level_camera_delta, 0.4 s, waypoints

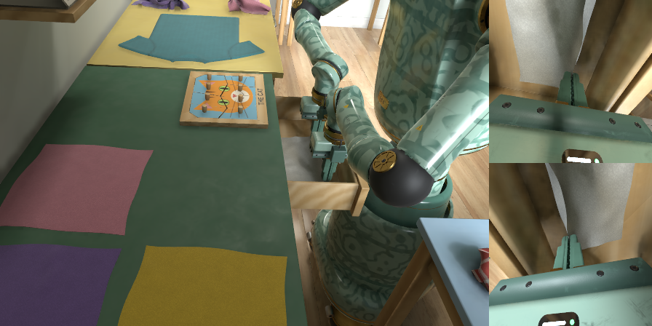R 241 627 870, 0 100 0, -100 0 -2, 2. L 245 625 700, 0 100 -1, 100 0 3, 2. Base. Camera 1307, 3 65 76, 100 -5 0

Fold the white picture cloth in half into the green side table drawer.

R507507501501500500499 L508507500500500500501 B500500500
